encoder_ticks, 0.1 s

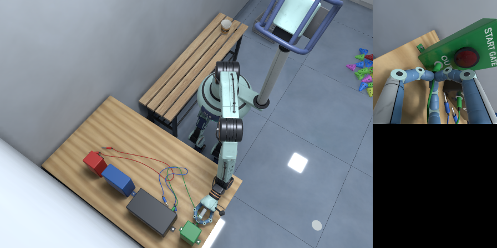R joints -32 67 94 37 -59 48, 628 268 45, 93 -1 -36, 17 -87 47, 1, tips 0 -11 131, 7 3 131, -7 2 132. Torso joints 309. Base. Camera 862 332 1551, -39 -25 -89, -57 82 2
1682,2812,3117,2474,1380,2595,1,0,-11,131,7,3,131,-7,2,132,309,0,0,2048

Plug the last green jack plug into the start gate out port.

1685,2819,3101,2473,1386,2592,0,0,0,125,-8,-5,120,9,-5,120,309,0,0,2048
